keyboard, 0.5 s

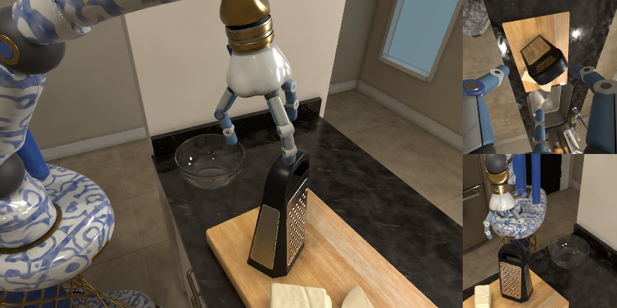R 57 283 416, 21 98 1, 96 -21 -19, 110, tips 0 -63 147, 55 32 146, -55 32 146. Camera 650, -1 61 79, 100 1 0

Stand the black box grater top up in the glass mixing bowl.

> d46 f11 i3 e20 l3
